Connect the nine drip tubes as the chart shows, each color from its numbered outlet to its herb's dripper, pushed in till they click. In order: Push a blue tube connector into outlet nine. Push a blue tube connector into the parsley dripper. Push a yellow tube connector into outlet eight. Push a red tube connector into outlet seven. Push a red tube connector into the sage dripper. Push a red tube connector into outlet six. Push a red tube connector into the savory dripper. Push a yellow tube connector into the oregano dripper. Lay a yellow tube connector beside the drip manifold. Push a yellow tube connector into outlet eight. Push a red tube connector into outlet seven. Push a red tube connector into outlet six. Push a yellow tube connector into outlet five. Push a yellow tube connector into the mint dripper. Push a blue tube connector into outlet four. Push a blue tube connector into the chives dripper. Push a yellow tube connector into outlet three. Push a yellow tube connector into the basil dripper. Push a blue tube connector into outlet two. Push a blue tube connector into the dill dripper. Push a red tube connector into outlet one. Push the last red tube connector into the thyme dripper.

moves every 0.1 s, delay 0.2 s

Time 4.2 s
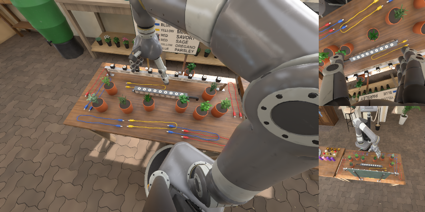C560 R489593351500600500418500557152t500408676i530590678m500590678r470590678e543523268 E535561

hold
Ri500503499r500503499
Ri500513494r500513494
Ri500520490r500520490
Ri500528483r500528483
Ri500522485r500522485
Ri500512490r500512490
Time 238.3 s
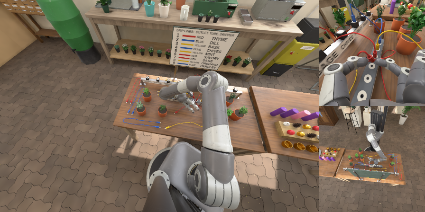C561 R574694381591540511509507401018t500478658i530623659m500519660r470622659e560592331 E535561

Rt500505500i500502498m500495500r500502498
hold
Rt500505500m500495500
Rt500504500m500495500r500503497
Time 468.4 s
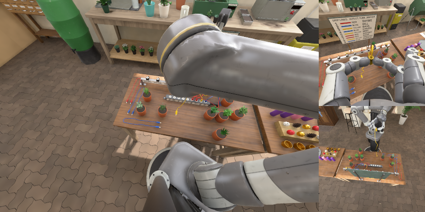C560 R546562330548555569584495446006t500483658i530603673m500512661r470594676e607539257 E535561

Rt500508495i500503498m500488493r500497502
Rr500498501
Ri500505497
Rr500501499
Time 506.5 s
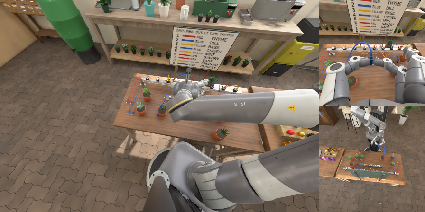C560 R536613350530551581595494468006t500483658i530595676m500512660r470594676e596535267 E535561

R489520512501504500500
R489519512501504500500e465496522
R490519511501504500500e478507532
R492519511500504500500e487515539
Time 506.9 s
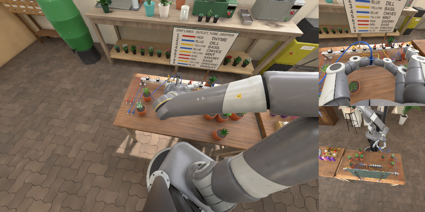C560 R531621355537548580592494461006t500483659i530595676m500512660r470594676e579529271 E535561

R493524514500504499500e489521543
R494532519501503499500e485526546
R496538523502503499500e484530546
R500539525502502499500e487533544
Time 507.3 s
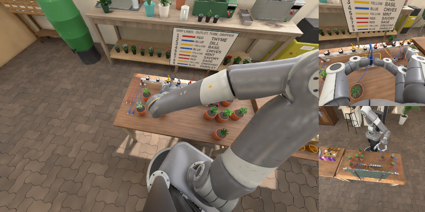C560 R528630361542547578589494455006t500483659i530595676m500512660r470594676e571535287 E535561

R503540524502502499500e491535539
R505540524502501499500e494535535
R508538522502501499500e498534529
R515536518502501500500e505531523
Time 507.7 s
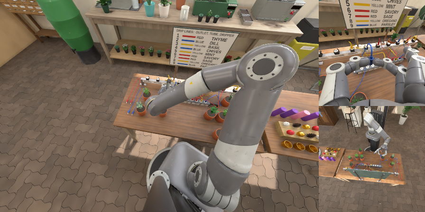C560 R527648371547544577587494451006t500483659i530595676m500512660r470594676e565549306 E535561

R522535514502500500500e511528517
R528532512e516525513
R530532510501499499500e519525511
R531532509502499499500
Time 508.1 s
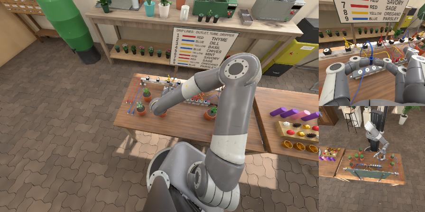C561 R535666380549540577586494449006t500483659i530595676m500512660r470594676e568565319 E535561

R531532506502499500500
R529532503502499500500
R525531500502498499500e515526507
R518528499502498499500e512526507
